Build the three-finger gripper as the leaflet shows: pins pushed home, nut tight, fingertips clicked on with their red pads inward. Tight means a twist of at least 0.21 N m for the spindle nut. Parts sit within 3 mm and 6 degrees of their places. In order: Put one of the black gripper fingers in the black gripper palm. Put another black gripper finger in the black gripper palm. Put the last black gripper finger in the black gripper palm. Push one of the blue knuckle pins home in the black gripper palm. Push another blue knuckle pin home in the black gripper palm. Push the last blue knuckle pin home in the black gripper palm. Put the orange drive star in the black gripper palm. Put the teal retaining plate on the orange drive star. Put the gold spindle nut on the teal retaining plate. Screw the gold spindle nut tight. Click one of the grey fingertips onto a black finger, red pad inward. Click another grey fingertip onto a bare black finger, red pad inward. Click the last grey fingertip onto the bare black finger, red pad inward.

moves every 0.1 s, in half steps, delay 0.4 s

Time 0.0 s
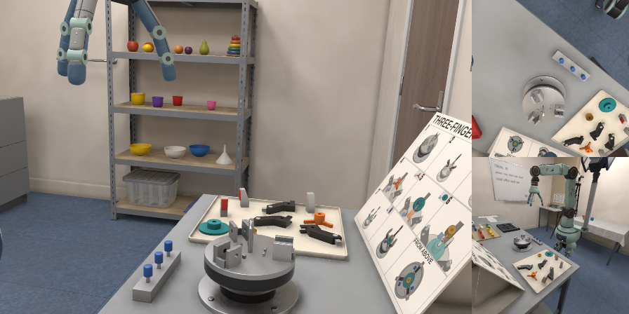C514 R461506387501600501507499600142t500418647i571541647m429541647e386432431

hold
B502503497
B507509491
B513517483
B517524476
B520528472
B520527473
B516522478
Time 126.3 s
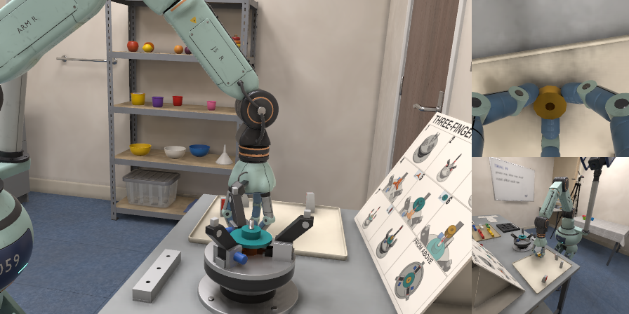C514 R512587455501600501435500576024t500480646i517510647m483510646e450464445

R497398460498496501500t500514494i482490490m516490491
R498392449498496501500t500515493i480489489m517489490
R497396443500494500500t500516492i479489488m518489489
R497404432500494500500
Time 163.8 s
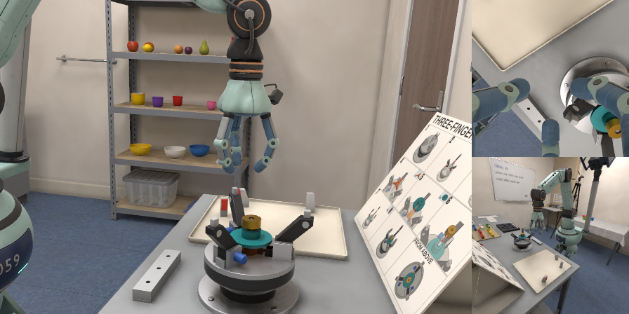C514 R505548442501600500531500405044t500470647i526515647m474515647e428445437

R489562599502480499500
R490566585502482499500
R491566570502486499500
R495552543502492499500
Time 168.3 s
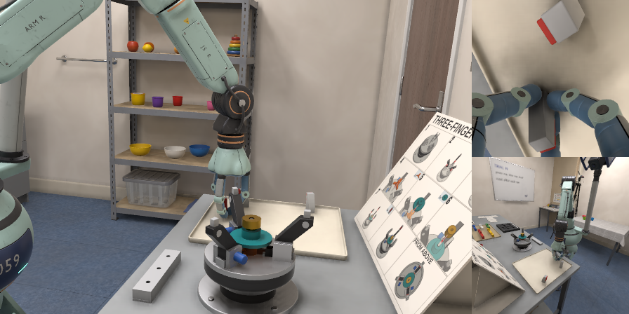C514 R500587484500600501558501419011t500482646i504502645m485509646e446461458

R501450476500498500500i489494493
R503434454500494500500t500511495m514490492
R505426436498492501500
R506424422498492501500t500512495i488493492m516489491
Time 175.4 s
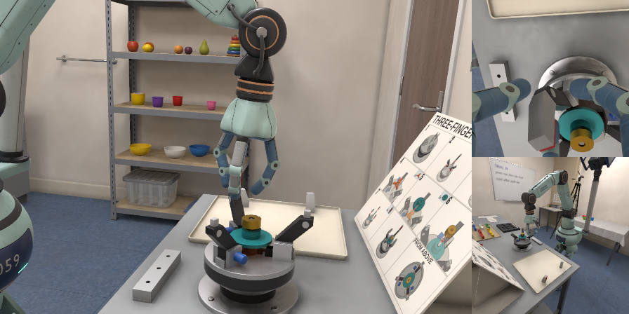C514 R505554426490599503572509431042t500471647i525515647m475515647e435450432

R508438516500498500500
R509448539500494500500
R508476572499488498500
R508504598500484496500t500499500i501500500m499500500
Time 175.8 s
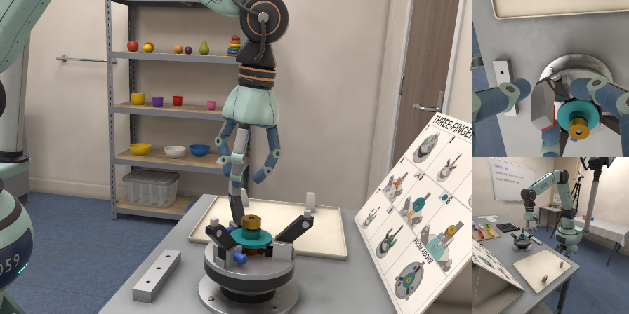C514 R505547426491599504572509431042t500471647i525515647m475515647e434449432

R508526609500482496500
R506536609500482496500
R507542611500482496500
R507546611502484495500
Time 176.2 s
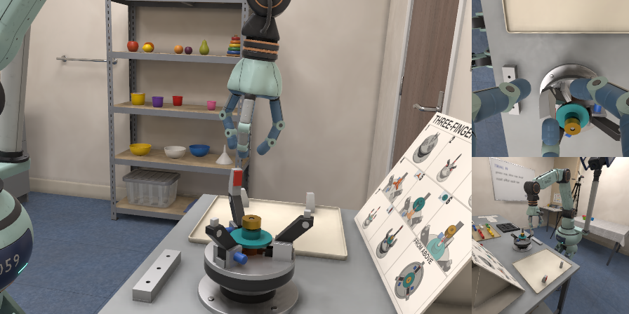C514 R507539437492600503576508436042t500471647i525515647m475515647e431447436

R507554607502484495500
R506558603500484494500
R505562601500484494500
R506566598502484495500
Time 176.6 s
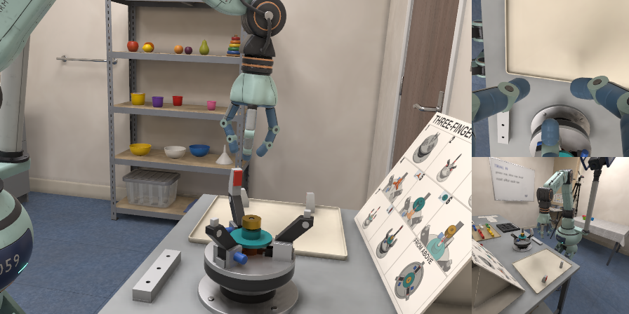C514 R509547461494600502584506447043t500470647i526515647m474515647e434448444

R505568586502486495500
R504568571500490496500
R504554548501494497500
R500536523502496499500
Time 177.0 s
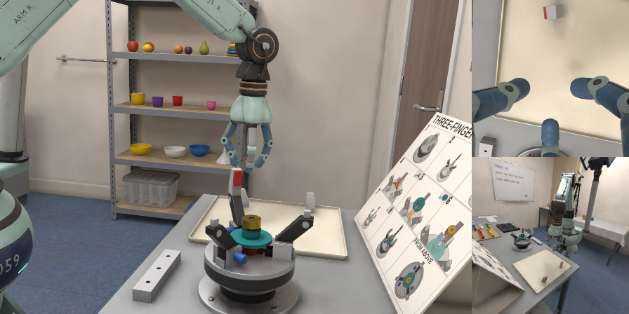C514 R510560484498600501590502457043t500470647i526515647m474515647e440454454

R501518508
hold
hold
hold
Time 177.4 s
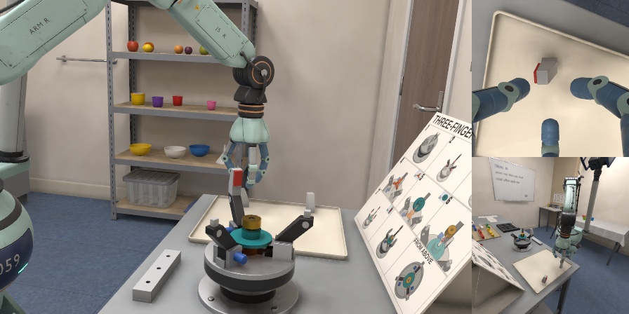C514 R510572497500600500593500463043t500470647i526515647m474515647e446463463

R497508499
R497516499
R497524499499502498500
R497532499
R498534501
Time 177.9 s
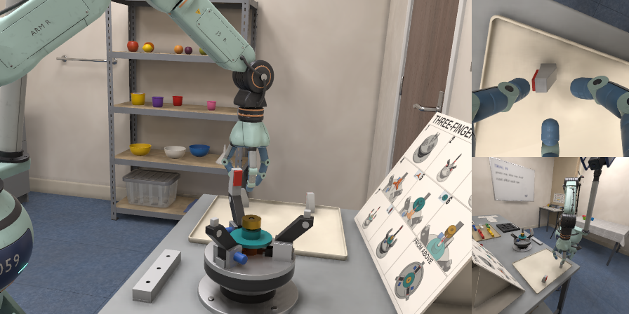C514 R511574498500600501593500464043t500470647i526515647m474515647e446464464

R500530500
R500526500
R500524500
R502518499
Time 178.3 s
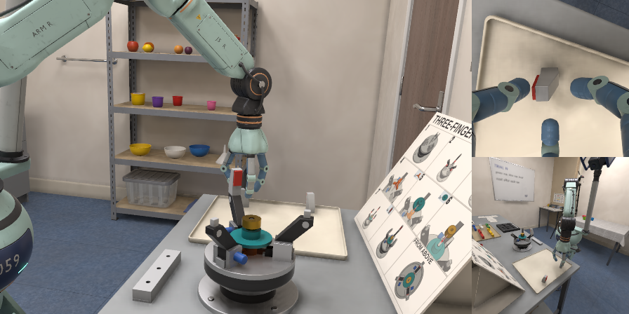C514 R510579498501600501593500463043t500470647i526515647m474515647e448466465

R502510499
R500506500
hold
hold
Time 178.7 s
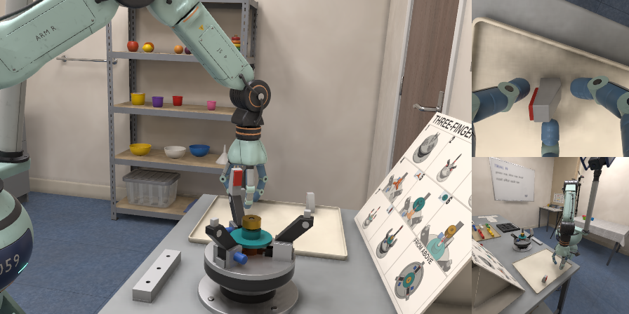C514 R510585498501600501593500463043t500470647i526515647m474515647e450469466

Rt500506500i495497500m505497500
hold
Rt500506500i495497500m505497500
Rt500506500i495497500m505497500
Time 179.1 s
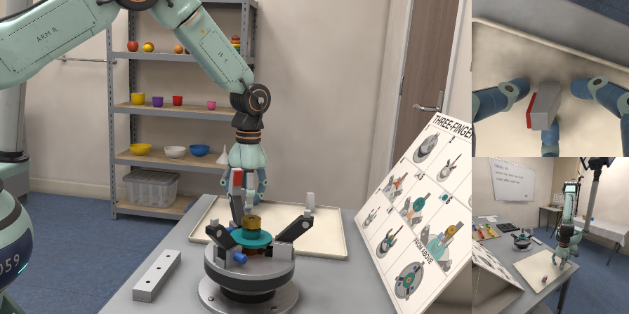C514 R510587498501600501593500463043t500470647i526515647m474515647e450470466

Rt500506500i495497500m505497500
Rt500506500i495497500m505497500
Rt500506500i495497500m505497500
Rt500500499i499500499m505497499
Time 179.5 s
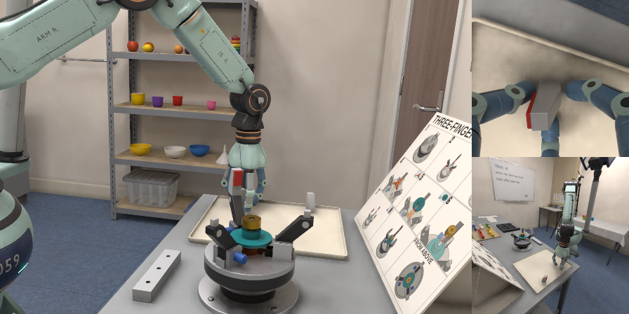C514 R510587498501600501593500463032t500476647i521512647m479512647e450470466

Rm505497499
Rt500499499i500499499m505497500
Rm504498500
Rm504498500
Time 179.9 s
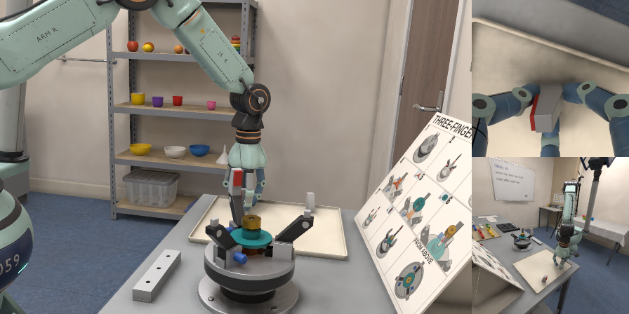C514 R510587498501600501593500463021t500482648i517511648m485509647e450470466

Rm505497500
hold
Rm505497500
Rt500504499i495497498m504498497
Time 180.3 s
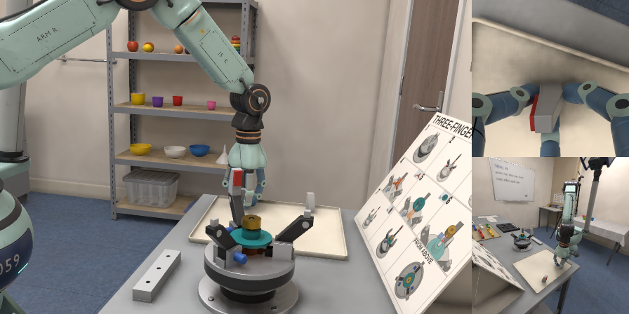C514 R510587498501600501593500463019t500480647i518511647m490506647e450470466

Rt500509496i487492494m510494492
R500498500t500511495i485491492m511494491
R500492500i487492493m510494493
R500484496
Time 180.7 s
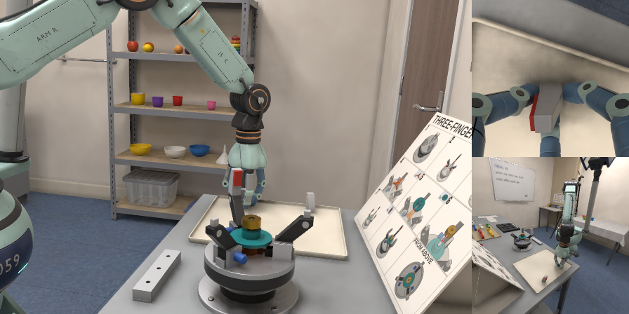C514 R510587498501600501593500463015t500480647i518510647m494503647e450470466

R503470480500502500500
R508456458500504500500t500510496i487491493
R512448431500506500500t500510495m510495493
R518446407499510498500t500511495i486491492m511495493
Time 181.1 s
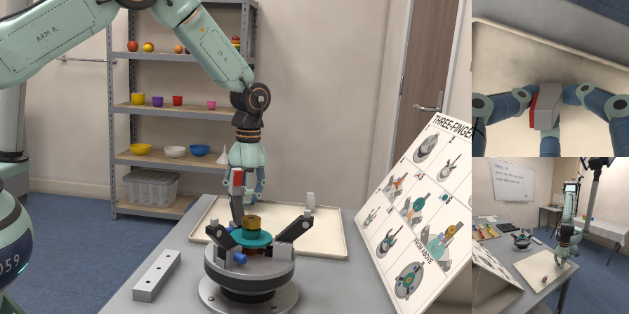C514 R510586498501600501593500463011t500482646i515510646m496502645e450469466

R519448394497512499500i486490492
R519452390498510501500t500512494i485489491m512494492
R521454389498510501500t500513494i483488490m513493491
R521454389497510499500i483488489
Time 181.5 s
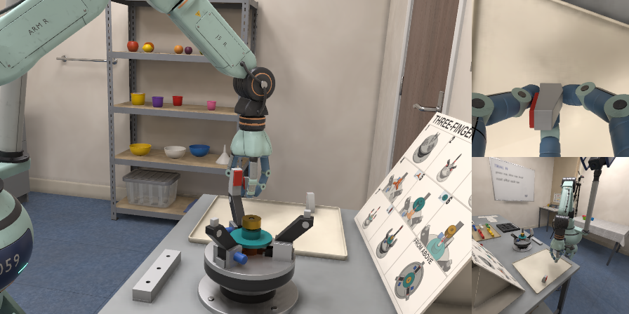C514 R512578489501600501592499461011t500483646i515510646m496502645e447464460

R519456390497510499500
R521458387497512499500t500513493
R521460387497512499500
R521462387496512500500
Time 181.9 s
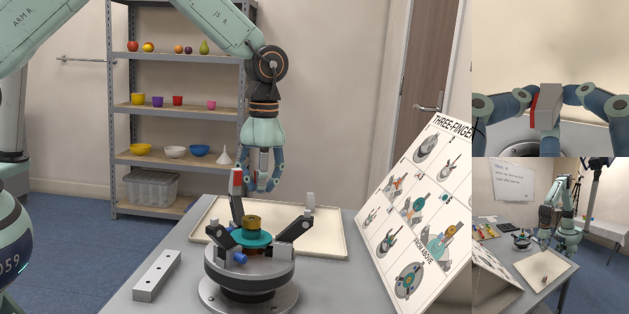C514 R517565462502600500588498453010t500483646i515510646m496502645e444458448

R521462387496510500500
R521464389497510499500
R522468386497512499500
R521472387497512499500
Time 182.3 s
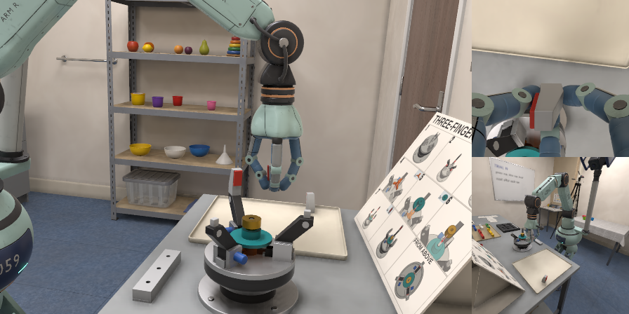C514 R522556437503600499584497445010t500483645i515510646m496502645e442455439

R518486403497510499500
R514500426497506499500i484486489m513494492
R509512458497504499500
R502516484
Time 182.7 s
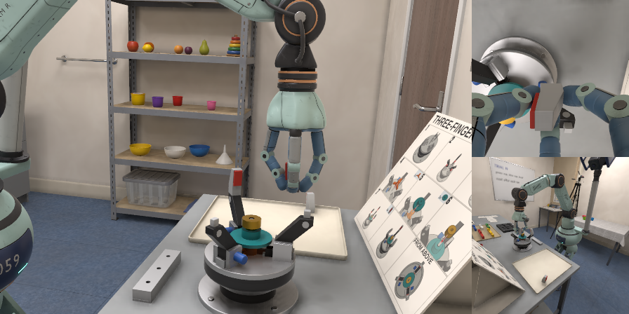C514 R526549412503600497579496438010t500483645i514510646m496502645e443457429

R499510498
hold
hold
hold
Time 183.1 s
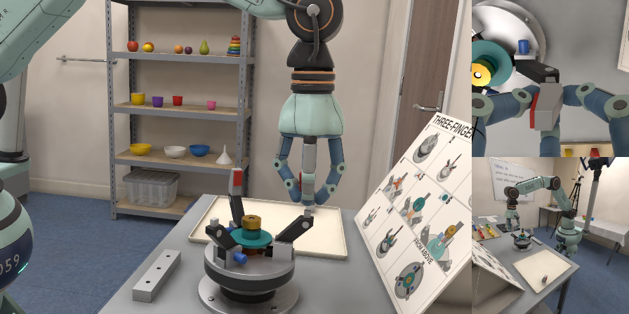C514 R529549399504600496576495435010t500483645i515510646m496502645e446462423

R502502499502500499500t500515492i482485487m513493491
R502502499507498497500m514493491
R501502497510496498500t500516492
R499502498510496498500
R499502498510498498500
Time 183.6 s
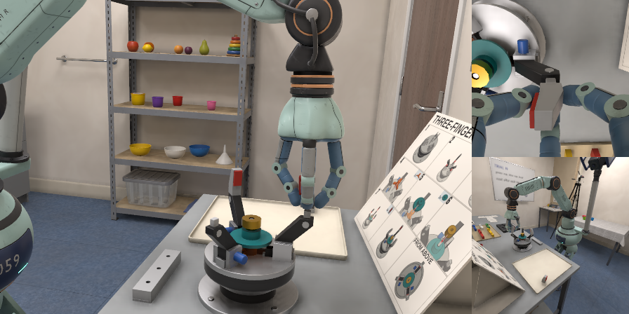C514 R529550399504600496576494435010t500483645i515510646m496502645e446462423

R501502497512498498500
R502504499510498498500
R500508500
R500510500
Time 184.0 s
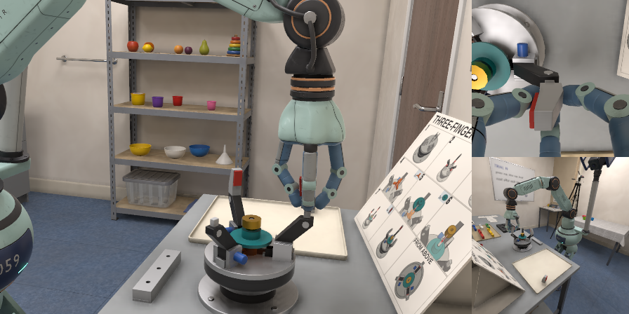C514 R529550399506600503577498437009t500483645i515509646m497502645e446462421

R502508499501500504500i482484487
R506506498501500508500
R510508498501502513500
R508508499501502513500
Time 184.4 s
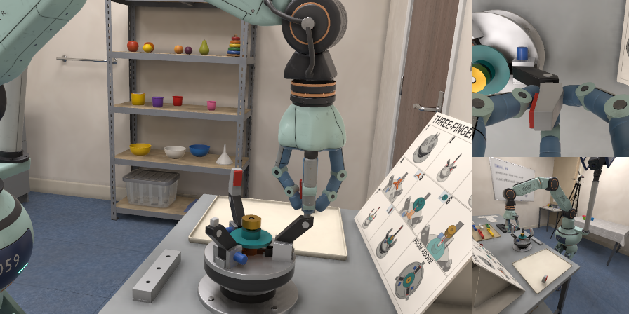C514 R529552399506599508578500437009t500483645i515509646m497502645e447463419

R504510500501500508500m513494492
R502512499501500504500
R500514500
R498516501
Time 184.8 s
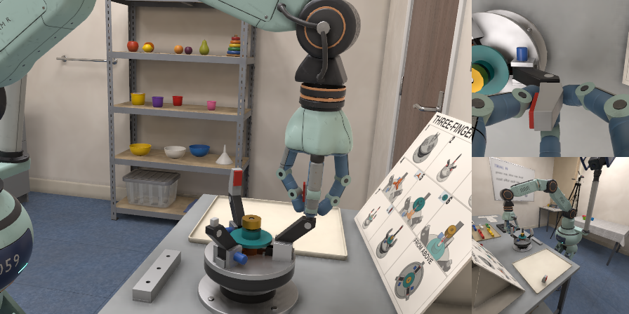C514 R531553398500600509577506437009t500483645i515509646m497502645e450468418

R498520501
R498522501
R498522501
R498524501
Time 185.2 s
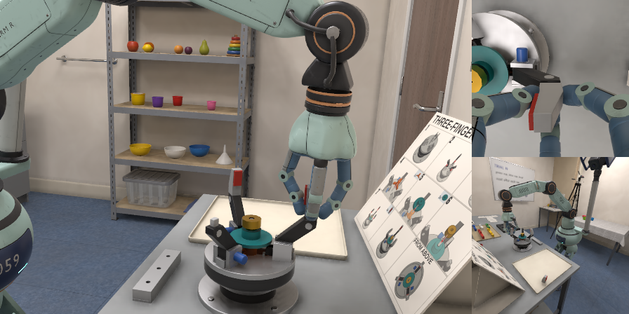C514 R531554398498599510577508437009t500483645i515509645m497502645e452471418

R502500499t500515493i481488488m516491487
hold
hold
R501502502
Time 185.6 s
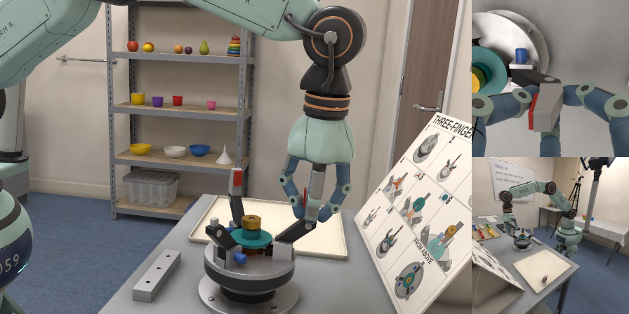C514 R531555398498599510577508437009t500483645i515509645m497502644e452471418

hold
hold
R496496501498500488500
R494492502496500478500
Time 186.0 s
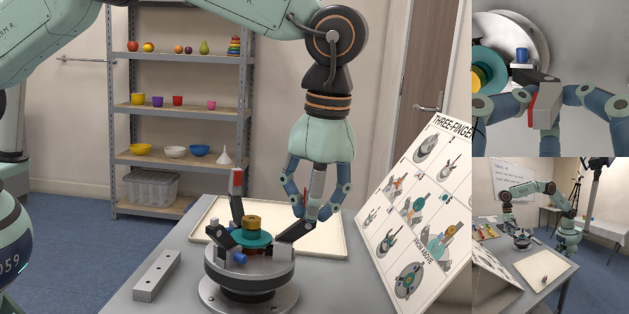C514 R531555398497599510577509437009t500483645i515509645m497501644e452471418

R493490503496500478500
R494490502495500481500
Rt500516492m515492489
hold
R502498499
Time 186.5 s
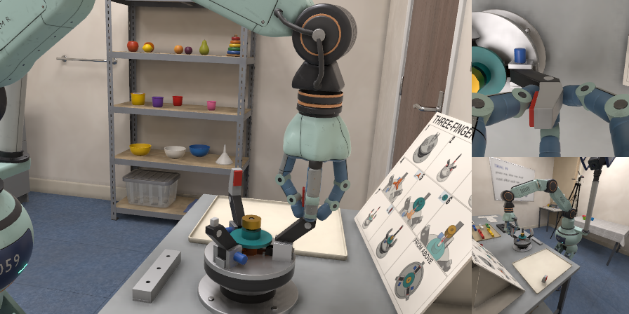C514 R530555398505600509577502437009t500483646i515509645m497501644e449466419

R502502499
Ri482487489
hold
hold
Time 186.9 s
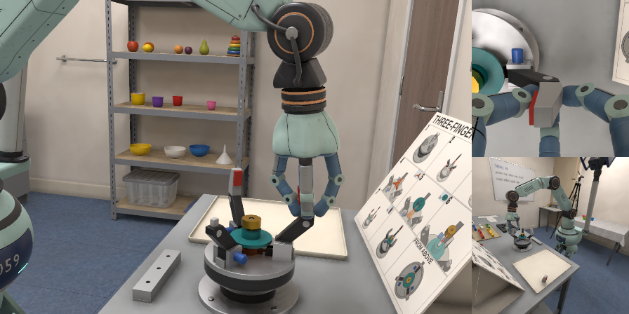C514 R530554399513599506577494437009t500483646i514509645m497501644e444461420

Rt500508496i491493495m508496495
Rt500499500i500500499m500499500
Rt500498500i502501500m498501500
Rt500496500i503502500m497502500
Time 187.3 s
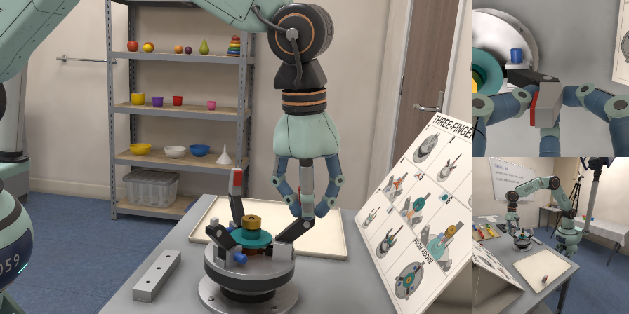C514 R530554399513599506577494437009t500483646i514510645m497501644e445461420

Rt500490500i509505500m485509500
Rt500487500i511505500m479513501
Rt500493501i507503501m482511502
Ri503500501
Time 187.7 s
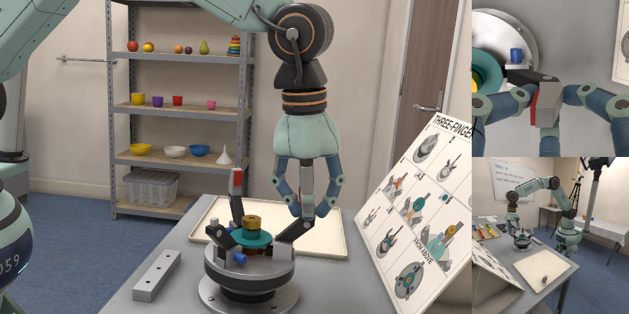C514 R530554399513599506577494437012t500481646i516511646m496502645e445461420

hold
Rt500501500
hold
hold
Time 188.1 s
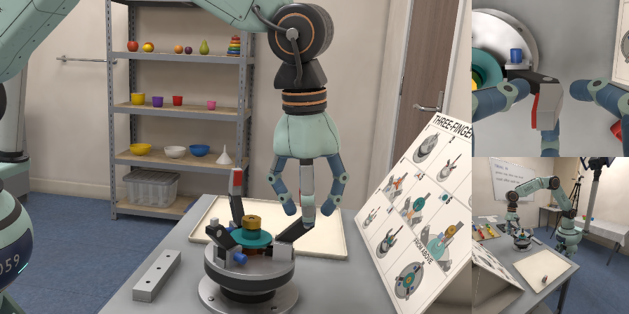C514 R530554399513599506577494437040t500470646i525515646m479512645e445461420

R500490500
R497476499
R492456497
R491438499500498500500
R499434509500490500500
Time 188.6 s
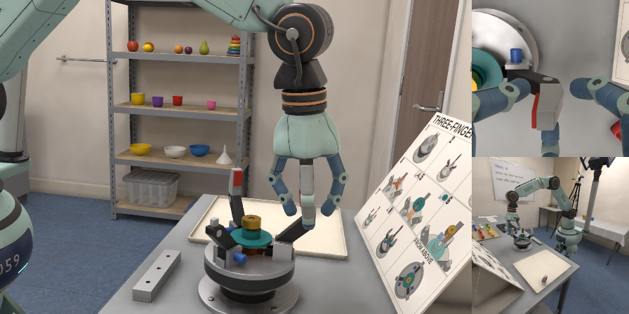C514 R530554399513599506577494437042t500471647i525514647m475514646e445461420

R508446525498478501500
R520470546496460500500
R529492564494446500500
R535506574494440502500
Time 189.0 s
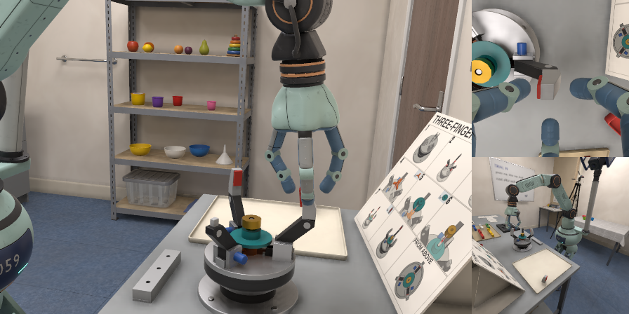C514 R528543398514599506578493438042t500471647i525514647m475514646e441458421

R534512577496440501500t500504500i496498500m503498500
R532516578496438500500t500505499i494497498m505497499
R528518579496438500500t500503500i497498500m503498500
R529522581496438500500t500505498i493496497m507496498
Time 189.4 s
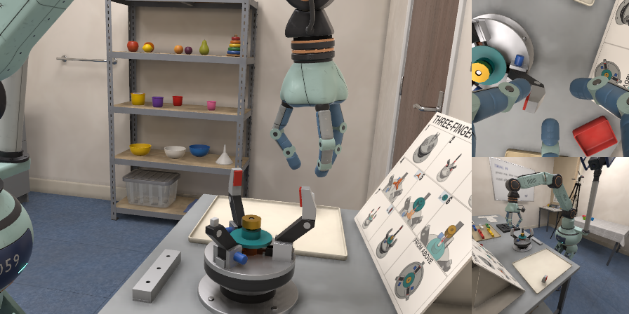C514 R532538408512599507592492462042t500471647i525514647m475514646e443458424

R528526584496438500500t500499501i501501501m499501501
R525526582496440500500t500500501i501501501m499501501
R522528584496440500500
R520530585496438500500
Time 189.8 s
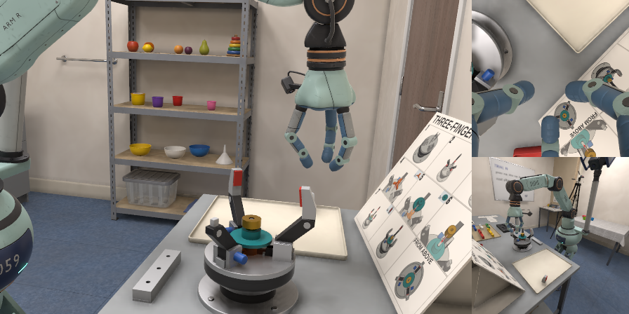C514 R540541427507599507599492514033t500475646i521512646m479512646e449463431

R521532586496438500500
R519536587496438500500
R515538589497440499500
R513540589497438499500
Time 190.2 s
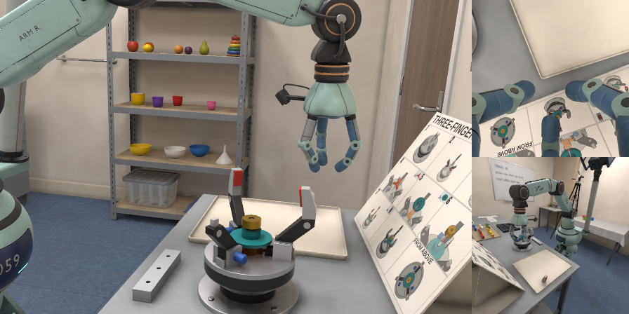C514 R545547446504600506582493557033t500475647i521512647m479512647e456471438

R512542587497438499500
R509546591497438499500
R507548590496440500500
R504552582496444500500
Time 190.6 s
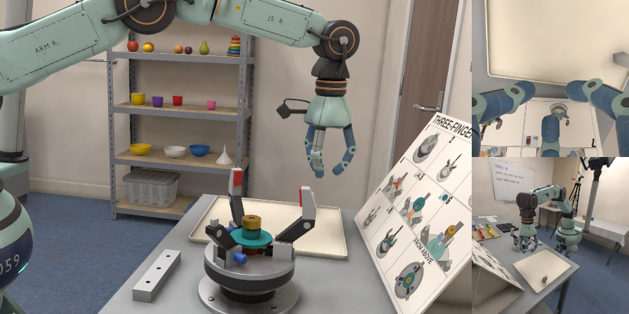C514 R548555465502600504546495589033t500475647i521512647m479513647e461481448

R503554574497450499500
R502546551500466500500
R503532525500484500500
R501516508500494500500
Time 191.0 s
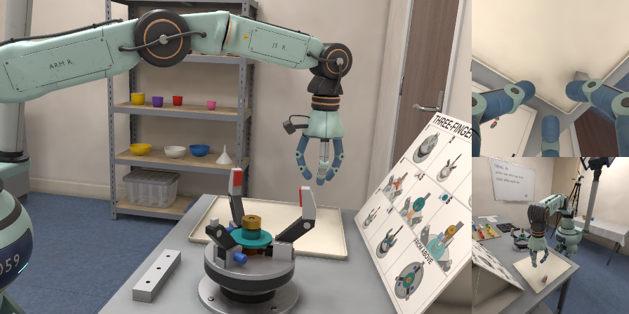C514 R550565484501600502501498600033t500475647i521512647m479513647e465494459

R501504502
hold
hold
R500508500
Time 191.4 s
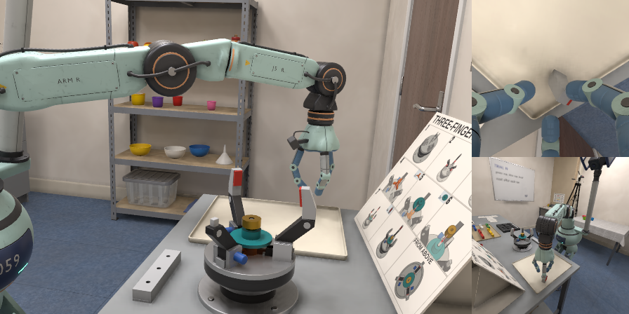C514 R550574494500600501479499598033t500475647i521512647m479513647e467508466

R498518501
R498528501499502498500
R498534501
R498534501500502500500
R500530500
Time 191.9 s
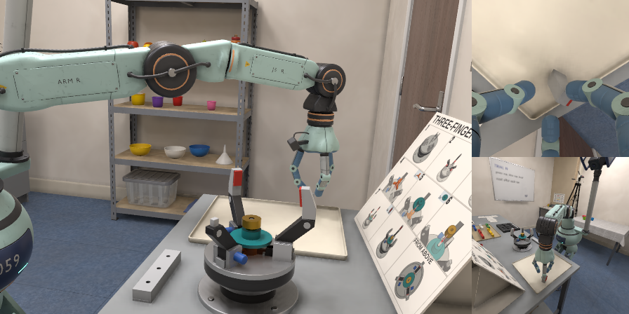C514 R550575494500600501479499598033t500475647i521512647m479513647e467509467

R500522500
R500514500
R500506500
hold
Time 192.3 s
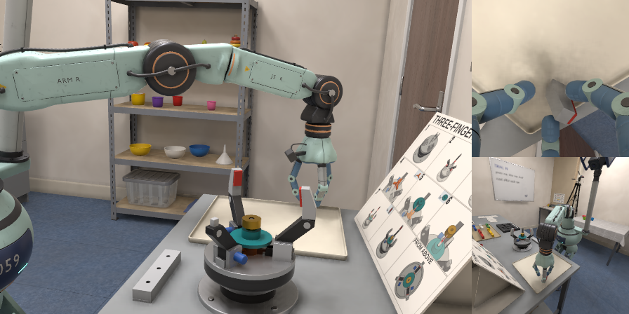C514 R550581494501600501480499598033t500475647i521512647m479513647e467509467

Rt500506500i496497500m504497500
hold
Rt500506500i495497500m504497500
Rt500506500i495497500m505497500
